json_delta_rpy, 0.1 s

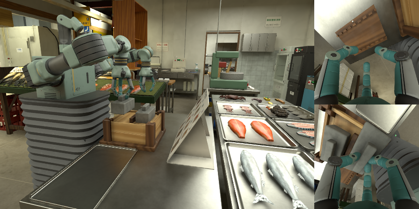R 359 -51 243, 0 -1 -100, -100 0 0, 14, tips 0 -24 147, 7 8 143, -8 8 142. L 374 314 220, 0 0 -100, -1 -100 0, 45, tips 0 30 147, 26 -15 147, -26 -15 146. Base. Camera 743 -902 427, -23 94 -24, 97 24 1

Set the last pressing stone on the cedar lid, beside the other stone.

{"right": {"position": {"x": -0.6, "y": 13.5, "z": -5.4}, "grip": 0.00, "thumb": {"thumb_x": 0.0, "thumb_y": 0.4, "thumb_z": -1.0}}, "left": {"grip": 0.32}}
